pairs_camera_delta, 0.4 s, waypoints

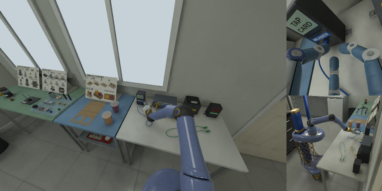R 20 104 1002, -18 -28 94, 34 88 33, 19, tips 0 -18 146, 15 9 146, -15 9 146. Base. Camera 779, 0 -79 -62

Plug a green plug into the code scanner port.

position x=+144 y=+35 z=-72 rotation rx=-4.5 ry=+14.7 rz=+16.7 grip=+3 thumb thumb_x=+0 thumb_y=-1 thumb_z=+0 index index_x=+1 index_y=+1 index_z=+1 middle middle_x=-1 middle_y=+1 middle_z=+1 | base forward=+0 left=+0 turn_left=+0.0
